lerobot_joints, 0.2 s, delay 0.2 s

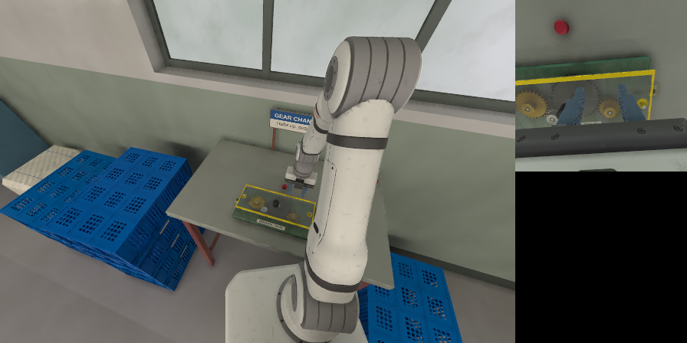R joints 11 24 129 1 27 13, 450 -75 107, 0 1 -100, -42 -91 -1, 44. Torso joints 573. Base. Camera 2 141 753, 67 -8 -74, -11 -99 0
{"j1.pos": 11.1, "j2.pos": 23.9, "j3.pos": 129.3, "j4.pos": 0.8, "j5.pos": 27.0, "j6.pos": 13.2, "grip.pos": 40, "t1.pos": 572.9, "forward.pos": 0.0, "left.pos": 0.0, "turn_left.pos": 0.0}

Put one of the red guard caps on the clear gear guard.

{"j1.pos": 23.3, "j2.pos": 28.2, "j3.pos": 120.7, "j4.pos": 0.0, "j5.pos": 31.3, "j6.pos": 1.7, "grip.pos": 40, "t1.pos": 572.9, "forward.pos": -0.1, "left.pos": -0.1, "turn_left.pos": 0.0}
